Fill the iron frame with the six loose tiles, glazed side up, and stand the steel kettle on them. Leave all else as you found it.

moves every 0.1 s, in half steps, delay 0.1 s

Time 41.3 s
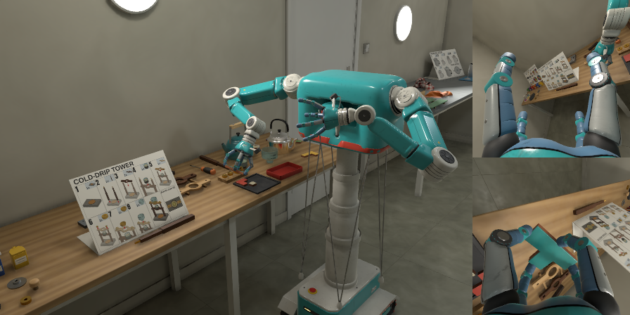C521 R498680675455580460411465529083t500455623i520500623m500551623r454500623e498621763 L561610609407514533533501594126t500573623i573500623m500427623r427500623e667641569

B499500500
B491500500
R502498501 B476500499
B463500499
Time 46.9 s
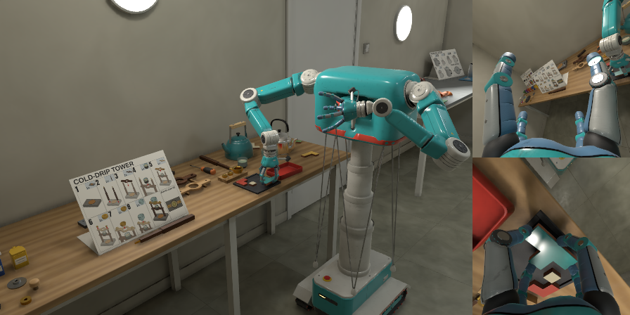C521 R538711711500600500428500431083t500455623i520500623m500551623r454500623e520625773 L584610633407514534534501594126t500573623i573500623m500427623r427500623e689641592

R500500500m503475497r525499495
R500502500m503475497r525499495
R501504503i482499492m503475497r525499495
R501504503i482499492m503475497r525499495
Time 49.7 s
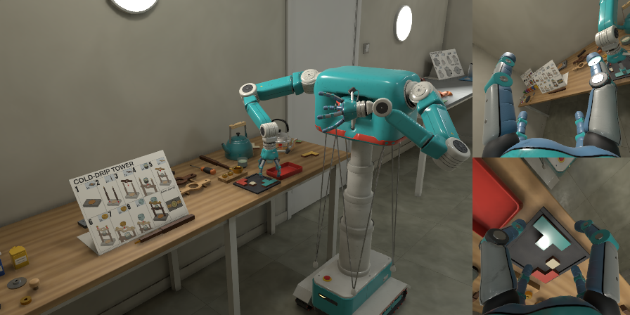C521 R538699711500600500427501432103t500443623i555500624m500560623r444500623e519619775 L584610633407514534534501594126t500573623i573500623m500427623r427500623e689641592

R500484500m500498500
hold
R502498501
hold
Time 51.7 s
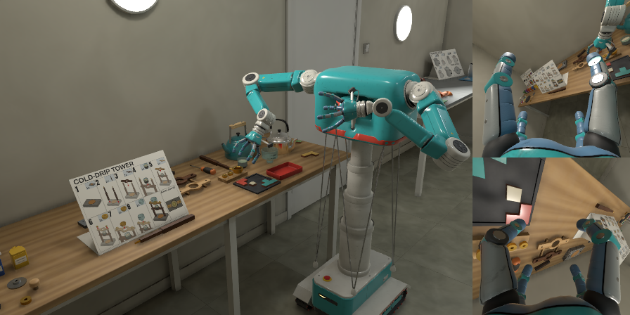C521 R508680712448579468421441483101t500443623i557500623m500557623r443500623e524610795 L584610633407514534534501594126t500573623i573500623m500427623r427500623e689641592

hold
hold
hold
R502500501
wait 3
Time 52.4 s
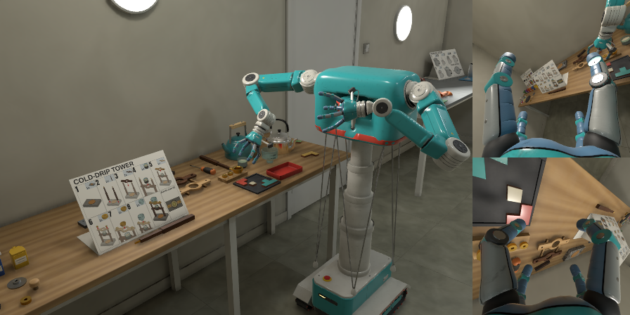C521 R509680712448579469421441483101t500443623i557500623m500557623r443500623e524610795 L584610633407514534534501594126t500573623i573500623m500427623r427500623e689641592

B496500500
B483500500
B470500499
B463500498
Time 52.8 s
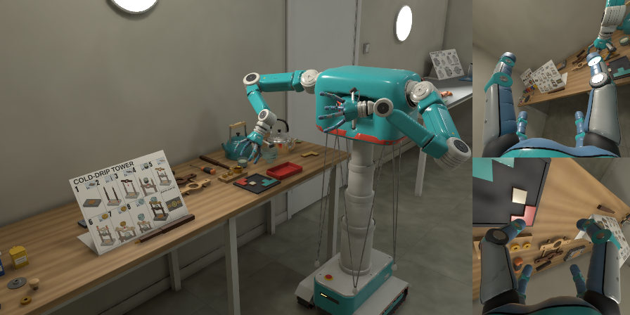C521 R512681715448580469421441483101t500443623i557500623m500557623r443500623e526610797 L587610635407514534534500594126t500573623i573500623m500427623r427500623e692641594

R504494505 B466500497
B476500497
hold
hold
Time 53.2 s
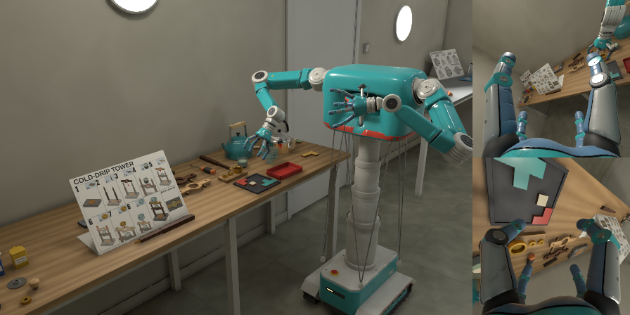C521 R521680725447579468421441483101t500443623i557500623m500557623r443500623e536610806 L597609645407514534534501594126t500573623i573500623m500427623r427500623e702641603

hold
hold
hold
hold
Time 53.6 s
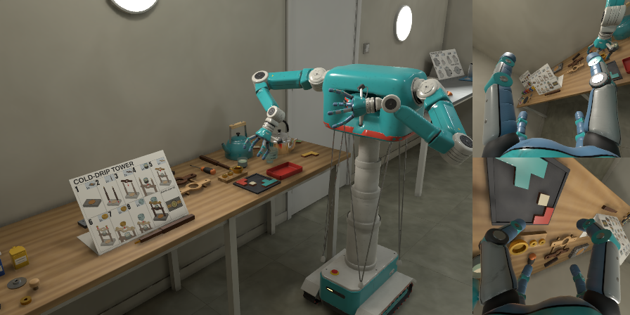C521 R521680725447579469421441484101t500443623i557500623m500557623r443500623e537610807 L597609645407514534535501594126t500573623i573500623m500427623r427500623e701641604

hold
hold
hold
hold
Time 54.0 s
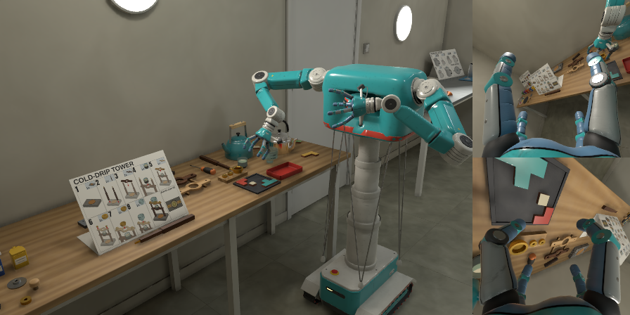C521 R521680725447579469421441484101t500443623i557500623m500557623r443500623e537610807 L596610645407514534535501594126t500573623i573500623m500427623r427500623e701641604

hold
Re506518510
R502498501e512536516
Re514542515
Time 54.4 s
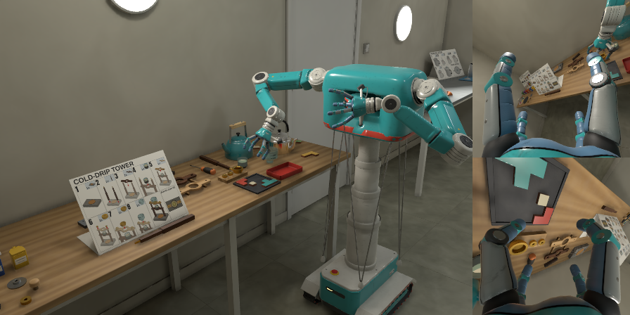C521 R521680725448579469421441483101t500443623i557500623m500557623r443500623e537611808 L596610645407514534535501594126t500573623i573500623m500427623r427500623e701641603

Re514540515
Re515540513
R503498499500500500500e518546513
Re521550512
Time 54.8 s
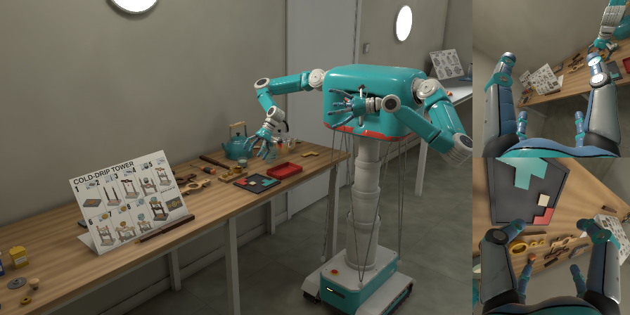C521 R521680725447579469421441483101t500443623i557500623m500557623r443500623e540620811 L596610645407514534535501594126t500573623i573500623m500427623r427500623e701641603

Re522550510
R502492501498502499500e523548508
R500452500495510493500e505510503
R500402500491520488500e486468497
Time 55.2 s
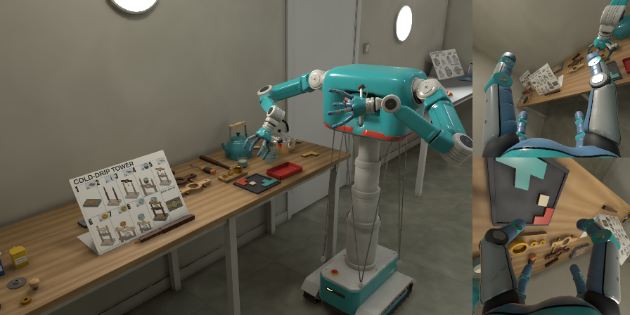C521 R521678725448580469420442485101t500443623i557500623m500557623r443500623e545631814 L596610645407514534535501594126t500573623i573500623m500427623r427500623e701641603

R499380502488526484500e479450493
R499382506489526482500
R495396520488526484500
R493416537488528484500
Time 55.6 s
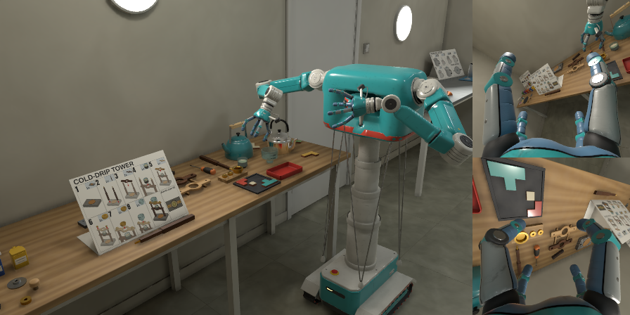C521 R521654726452583471413452505101t500443623i557500623m500557623r443500623e541621813 L596610645407514534535501594126t500573623i573500623m500427623r427500623e701641603

R487444559490526485500e524446551
R483468578492524486500e543450566
R482484584492524486500e554464575
R484494581493520489500e552498558
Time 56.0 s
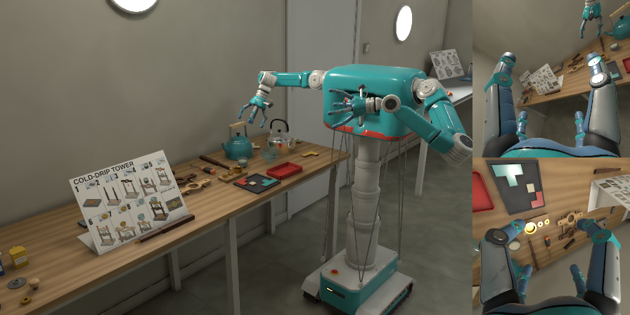C521 R518643740457587474411463526101t500443623i557500623m500557623r443500623e546609823 L596609645407514534535501594126t500573623i573500623m500427623r427500623e701641604

R485500579494518490500e553532553
R481502590494522490500e555552545
R477502609494526487500e564560546
R477502621495528485500e565558539
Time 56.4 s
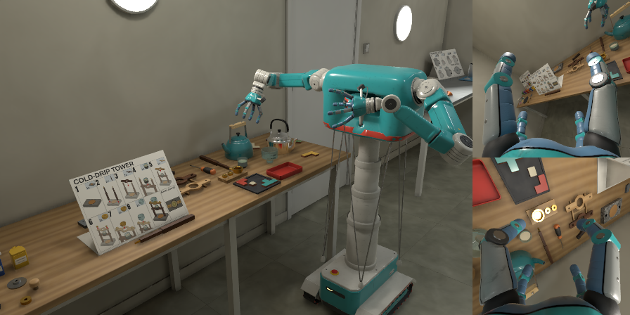C521 R513644759461589476413473541101t500443623i557500623m500557623r443500623e558614836 L596610645407514534535501594126t500573623i573500623m500427623r427500623e701641604

R477502621495530485500e558542531
R475504620495530485500
R474504619494530487500
R475504620494530487500
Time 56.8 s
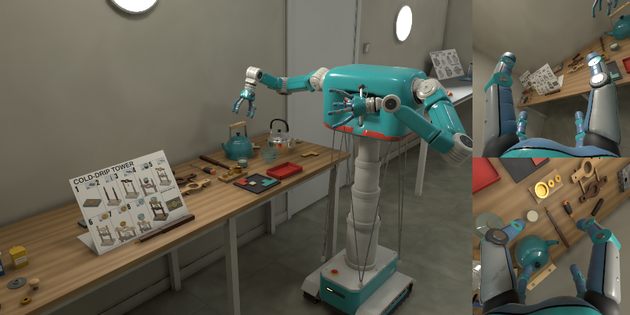C521 R508645786466592479422485561101t500443623i557500623m500557623r443500623e572624843 L596610645407514534535501594126t500573623i573500623m500427623r427500623e701641604

R476502618496530486500
R482502616496530486500
R492504615496530486500
R508504611498530487500
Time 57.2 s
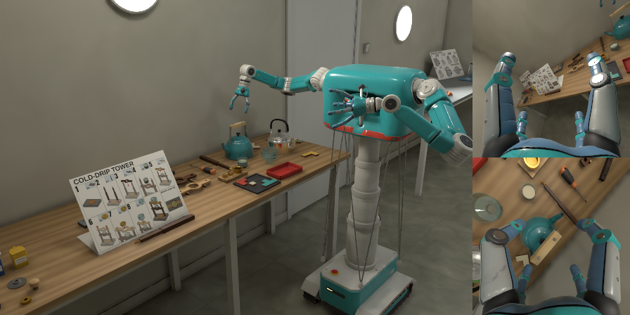C521 R503646812472594482437496577101t500443623i557500623m500557623r443500623e579626847 L596610645407514534535501594126t500573623i573500623m500427623r427500623e701641604

R529502606498530487500e544482523
R547502603497530489500e557484526
R563502599497532489500
R572504596500532488500
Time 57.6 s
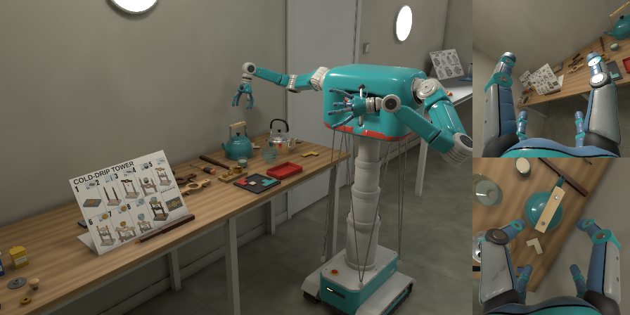C521 R510647836477596485456503590101t500443623i557500623m500557623r443500623e588623851 L596609645407514534535501594126t500573623i573500623m500427623r427500623e701641604

R575502594500530488500
R577502595498530487500
R575504594500532488500
R575504594500532488500e552496506
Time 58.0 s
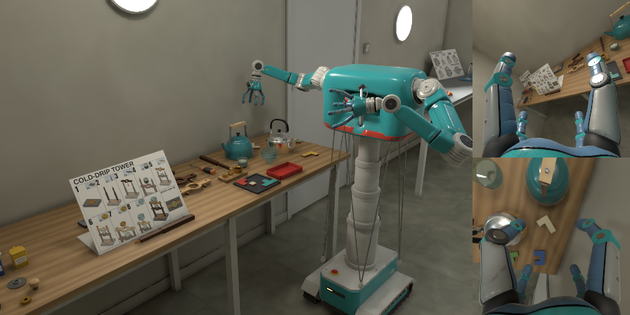C521 R527648857482598489479507598101t500443623i557500623m500557623r443500623e602622855 L596610645407514534535501594126t500573623i573500623m500427623r427500623e701641604

R576502592499530490500e544496504
R574508588501530489500
R569514585501532489500e531494502
R559530573501532489500e523510497
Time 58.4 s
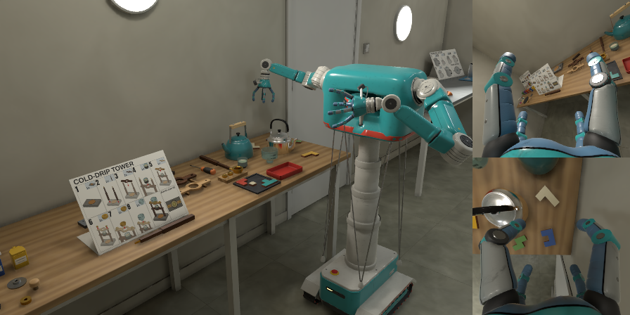C521 R543650877488599493504508600101t500443623i557500623m500557623r443500623e612621856 L596609645407514534535501594126t500573623i573500623m500427623r427500623e701641604

R544550555501530489500e515518495
R529572537503532490500e509530492
R519592520505532491500e504542489
R509608508505530491500e500550484
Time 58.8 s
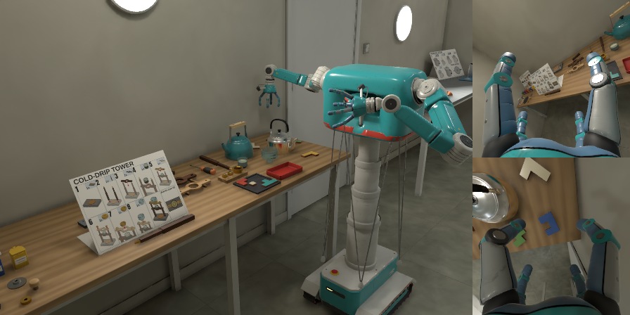C521 R552663889493600496529506596101t500443623i557500623m500557623r443500623e616624855 L596610645407514534534501594126t500573623i573500623m500427623r427500623e701641604

R503616502505528491500e490554481
R501612498504526493500e487554479
R501598498503522495500
R501574498502514497500
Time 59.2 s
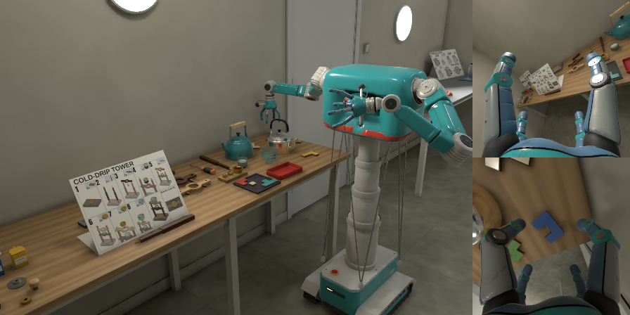C521 R552688890499600499548502588101t500443623i557500623m500557623r443500623e614636851 L596610645407514534534501594126t500573623i573500623m500427623r427500623e701641604

R500546500501508498500
R500522500
R500506500
hold
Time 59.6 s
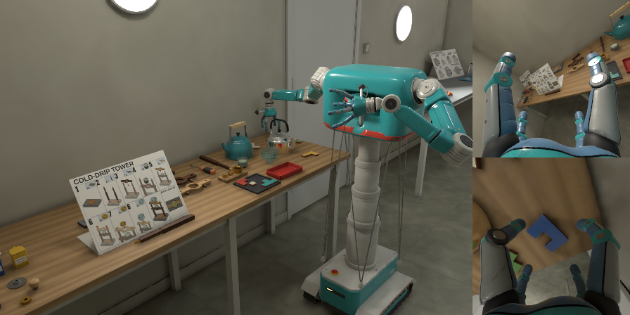C521 R552697890500600499553501585101t500443623i557500623m500557623r443500623e612640849 L596609645407514534534501594126t500573623i573500623m500427623r427500623e701641604

hold
hold
Rt500499500i499500500m500501500r501500500
Ri490500501r510500501
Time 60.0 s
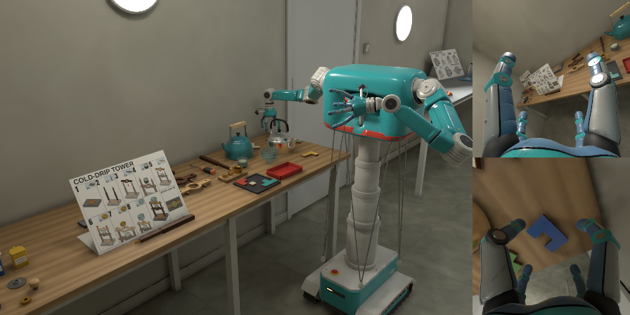C521 R552697890500600499553501585101t500443623i557500623m500557623r443500623e612640849 L596609645407514534534501594126t500573623i573500623m500427623r427500623e701641604

hold
Ri490500500r510500500
Ri490500500r510500500
Ri490500500r509500500
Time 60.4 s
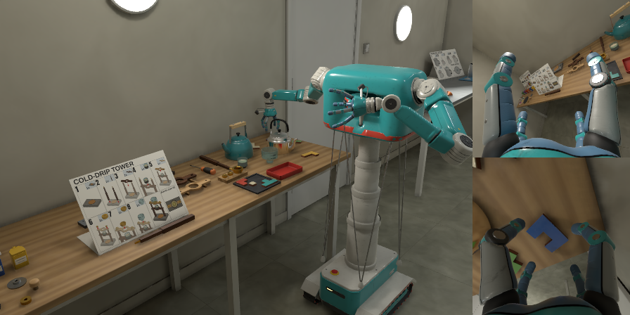C521 R552697890500600499553501585103t500442623i547500624m500558623r453500623e612640849 L596609645407514534534501594126t500573623i573500623m500427623r427500623e701641604

Ri491500499r508500500
Ri491500499r507500500
Ri492500499r507500500
Ri493500500r507500500
